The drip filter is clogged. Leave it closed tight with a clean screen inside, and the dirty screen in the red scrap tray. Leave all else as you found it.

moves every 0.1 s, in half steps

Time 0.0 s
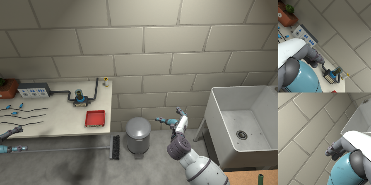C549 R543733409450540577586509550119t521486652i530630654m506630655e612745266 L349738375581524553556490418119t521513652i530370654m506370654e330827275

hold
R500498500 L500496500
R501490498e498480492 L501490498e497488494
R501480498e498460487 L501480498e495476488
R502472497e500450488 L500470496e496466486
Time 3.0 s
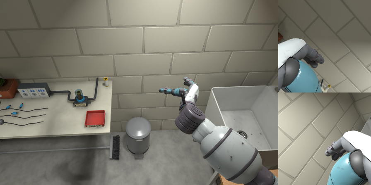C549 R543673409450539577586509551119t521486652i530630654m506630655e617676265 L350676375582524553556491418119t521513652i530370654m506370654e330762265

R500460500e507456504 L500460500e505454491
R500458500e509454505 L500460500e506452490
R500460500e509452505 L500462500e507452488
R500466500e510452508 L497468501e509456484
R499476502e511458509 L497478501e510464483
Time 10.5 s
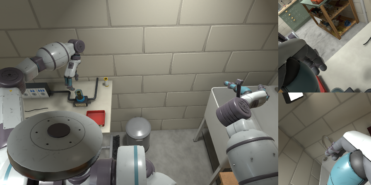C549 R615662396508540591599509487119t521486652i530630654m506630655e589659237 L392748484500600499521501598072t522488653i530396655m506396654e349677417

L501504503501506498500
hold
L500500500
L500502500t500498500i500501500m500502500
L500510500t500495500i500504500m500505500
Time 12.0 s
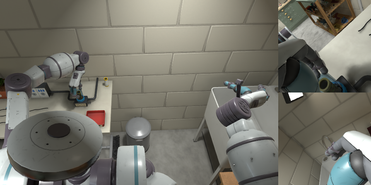C549 R615662396508540591599509487119t521486652i530630654m506630655e589659237 L394771485500600500522500597051t522478653i530407655m506406654e352689419

L500530500m500499500
L500524500i500499500
L500516500
L500508500
hold
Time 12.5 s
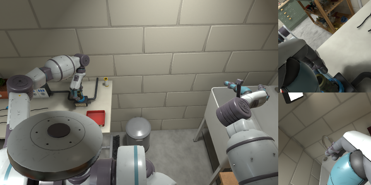C549 R615662396508540591599509487119t521486652i530630654m506630655e589659237 L394776485500600500522500597053t522479653i530406655m506405654e352692419

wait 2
Lt500497500i500504500m500503500
Lt500495500i500505500m500504500
Li500505500m500504500
Lt500501500i501500500m500504500
Lm500501500
Lt501487498i500509498m500503499
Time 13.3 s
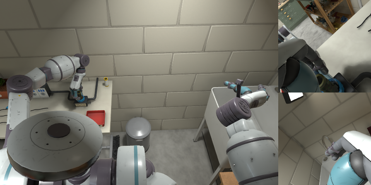C549 R615662396508540591599509487119t521486652i530630654m506630655e589659237 L394776485500600500522500597048t522477653i530409655m506409654e352692419

Lt502473494i499519496m500508498
Lt503463489i499525493m500512496
Lt503465490
Lt503464489i499525493m500512496
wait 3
L500498500500476500500
L501498498500450500500e483506493
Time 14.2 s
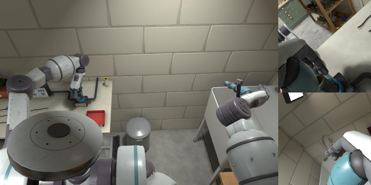C549 R615662396508540591599509487119t521486652i530630654m506630655e589659237 L394776485500600500517500599042t520473653i530411654m505410654e352693419

L501498498500422500500
L503498499501402498500e445512476
L503498499501392498500
L503498499499390497500e410504452
L500498500499390497500
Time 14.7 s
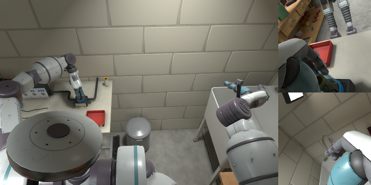C549 R615662396508540591599509487119t521486652i530630654m506630655e589659237 L394776484499600500437499578042t521474653i530411654m505410654e337695412

L500498500501390498500e397490434
L500498500502390497500e398480428
L499498502502392497500
L499498502502400497500e425466433
L499498502504408497500
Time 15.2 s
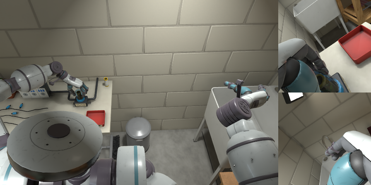C549 R615661396508540591599509487119t521486652i530630654m506630655e589659237 L395776484499600499400499493042t521474653i530411654m505410654e314689395

L499498502504418497500
L499498502501434498500e482444474
L498500503501444498500
L496500503502448501500
L497500501502452501500e531406506
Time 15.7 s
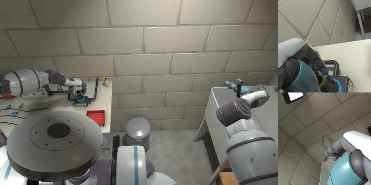C549 R615662396508540591599509487119t521486652i530630654m506630655e589659237 L395776484500600499422500437042t522473653i530411654m505410654e310673389

L496500503502460501500
L496500503502466501500
L495500502502468501500e546428512
L495500502499470502500e528458507
L496500500499470502500e501494498
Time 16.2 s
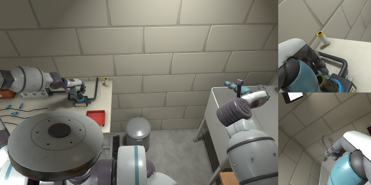C549 R616662396508540591599509487119t521486652i530630654m506630655e589659237 L396776484501600499446500416042t521473653i530411654m505410654e321654392

L496500500501470503500e481524494
L497502498502462501500e462558490
Re499500502 L498502499499442502500e453590490
L497502501499424502500e462604499
L495502502501410503500e497582521
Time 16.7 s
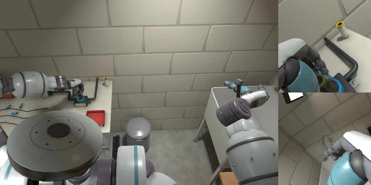C549 R615662396508540591599509487119t521486652i530630654m506630655e589659237 L396776484501600499489499401042t521473653i530411654m505410654e313670391

L496502500501398503500
L497502501499392502500e566516562
L497502501499390502500
L496500500498392503500e590510568
L496500500497392505500
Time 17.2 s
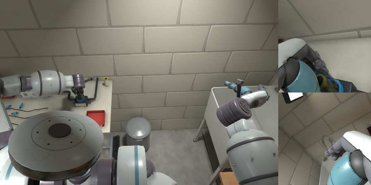C549 R615662396508540591599509487119t521486652i530630654m506630655e589659237 L396775485502600501575499434042t522474653i530411654m505411653e327677405

L497502498498392503500e588512556
L497500498496394503500e585512549
L498500499496424503500
L499500497498466503500
L497500496499492502500
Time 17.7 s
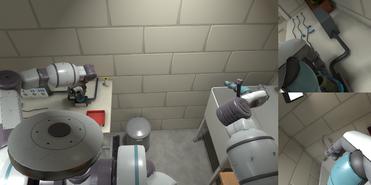C549 R615662397508540591599509487119t521486652i530630654m506630655e589658237 L395775485500600500600500502042t522474653i530411654m505411654e344680415

hold
Lt502467491i499522494m501510498
L499500497t500485497i500510498m501505499
Lt500501500i500501500m500500499
Li500499500m500499500
hold
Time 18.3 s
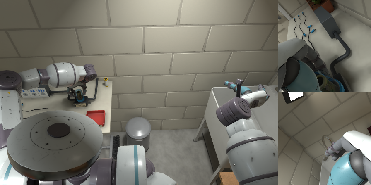C549 R615662396508540591599509487119t521486652i530630654m506630655e589658237 L395775485500600500600500503046t522477653i530410654m506410654e344680415

Lt500499500i500499500m500499500
Lt499500500i500498500m500498500
Lt499505500i500494500m500494500
Lt498506500i499492500m500494501
Li499496500
L500500500500502500500t499501500m500499500
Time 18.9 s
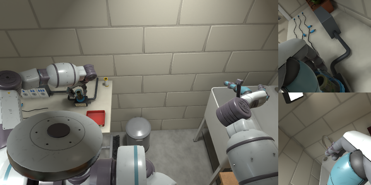C549 R615662396508540591599509487119t521486652i530630654m506630655e589658237 L395775485500600500600500502059t521482653i530402654m506404655e344680415

L500500500500520500500t500499500i500501500
L500500500500546500500t500498500e472484484
L498500499501574498500e452472471
L498500499501594498500
L499498497501604498500e422476447
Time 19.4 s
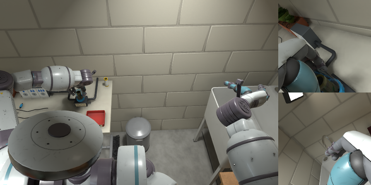C549 R615662396508540591599509487119t521486652i530630654m506630655e589659237 L395776485500600500589500455057t521481653i530403655m506404654e335676409

L499500497501608498500e415482439
L499498497501608498500e413488434
L499500497502608497500e414494429
L498500499500602496500
L497498501500592496500e442496445
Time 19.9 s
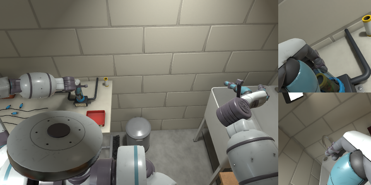C549 R615662396508540591599509487119t521486652i530630654m506630655e589659237 L395776484498600499513499401057t521481653i530403655m506404654e315673394

L499498502500582496500e466484463
L499498502502564497500e487472479
L502500501502550497500
L501494503499542497500
L497500501499540497500
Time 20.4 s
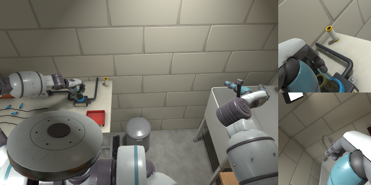C549 R615662396508540591599509487119t521486652i530630654m506630655e589658237 L395776484499600500457499410057t521481653i530403655m506404654e312668389

L498498503501540498500e493510496
L499500502501542498500e482544495
L499500502498542499500e472570489
L499500502498544499500e474582490
L500500500501544498500e481584494
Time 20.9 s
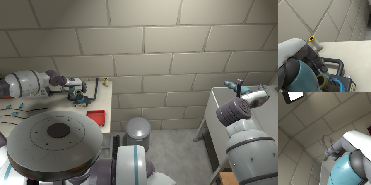C549 R615662396508540591599509487119t521486652i530630654m506630655e589658237 L395775484499600500426499432057t521481653i530403655m506404654e307679388

L501500498501546498500e489580499
L500500500500554500500
L500500500500564500500
L502502501500570500500
L501502503500582500500e550536551
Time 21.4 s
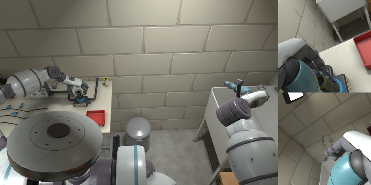C549 R615662396508540591599509487119t521486652i530630654m506630655e589658237 L395775484500600501402500478057t521481653i530403655m506404654e309696391

L501502503500596500500
L502500501499604502500e585518573
L502502501498606503500
L503498502500608504500e605498574
L503504499500608504500e605484570
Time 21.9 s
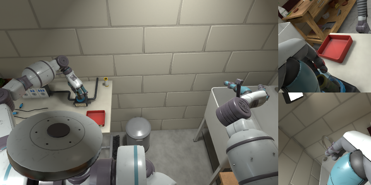C549 R615662396508540591599509487119t521486652i530630654m506630655e589658237 L395776484502600501424501565057t521481653i530403655m506404654e329702407

L502498501500608504500e601476561
L499500502500608504500
L499498502502608505500e575478537
L499500502501602507500
L499496502501568507500
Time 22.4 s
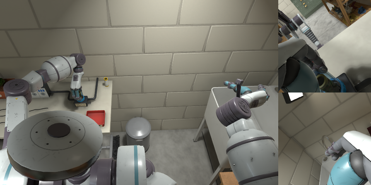C549 R615662396508540591599509487119t521486652i530630654m506630655e589658237 L395776484503600500510500599057t521481653i530403655m506404654e349697418

L500498500502528505500
L497500501
hold
hold
hold
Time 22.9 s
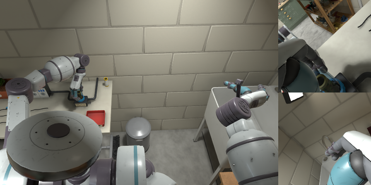C549 R615662396508540591599509487119t521486652i530630654m506630655e589659237 L395775484501600500522500597057t521481653i530403655m506404654e350696419

Lt500497500i500503500m500503500
Lt500493500i500507500m500506500
Lt500491500i500509500m500509500
Lt500494500i500502500m500502500
Lt501490498i500506499m500501499
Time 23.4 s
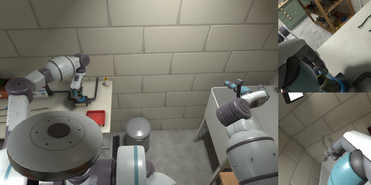C549 R615662396508540591599509487119t521486652i530630654m506630655e589659237 L395775484500600500522500597046t521476653i530408655m506410654e351696419

Lt502476494i500515496m500504498
Lt503465490i500523494m501509497
hold
L498498499500490500500t504464489i499526493m500510497
L498498499500468500500e492502498
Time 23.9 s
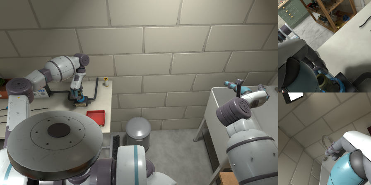C549 R615662396508540591599509487119t521486652i530630654m506630655e589659237 L395776484500600500517500599042t520473653i530409654m506412653e351696419

L498498499500440500500
L499498497500414500500m501510498e460512485
L499498497500398500500
L501498498499392497500e419510460
L499498497499392497500
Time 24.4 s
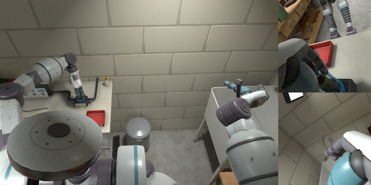C549 R615662396508540591599509487119t521486652i530630654m506630655e589659237 L395775484499600500439499579042t520474653i530410654m506413653e339699413

L499498497499392497500e400500437
L501498498501390498500
L501498498502390497500t507463489e400486424
L501498498502396497500
L501500498502406497500e430470436
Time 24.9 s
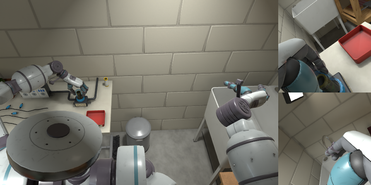C549 R615662396508540591599509487119t521486652i530630654m506630655e589659237 L395775485499600500400499495042t521474653i530410654m506413654e315696396

L501500498502414497500
L501500498501426498500
L501500498501438498500e478452474
L501500498501444498500
L501500498501446498500
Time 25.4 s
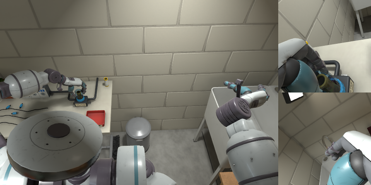C549 R615662396508540591599509487119t521486652i530630654m506630655e589659237 L395775485500600499422499438042t521474653i530410654m506413654e306685388

L501500498500448500500
L502500497500452500500e505460498
L502500497502452501500
L502500497502452501500
L502502497500450500500
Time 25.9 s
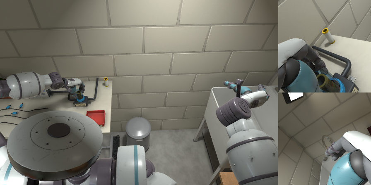C549 R615662396508540591599509487119t521486652i530630654m506630655e589659237 L395775484500600500456500410042t521473653i530410654m506413654e307675387

L503502499500444500500
L503502499500436500500
L503502499501430503500e524508527
L503502499501418503500
L503502499499404502500e555502553
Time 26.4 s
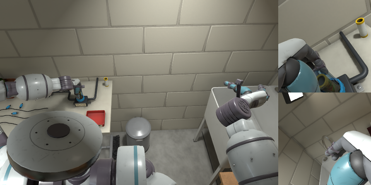C549 R615662396508540591599509487119t521486652i530630654m506630655e589659237 L395775484501600500520500402042t521473653i530410654m506413654e312678392

L502502501499396502500
L502502501501392503500e583504569
L502502501500392504500
L502502501498392503500e590514564
L502500501498392503500
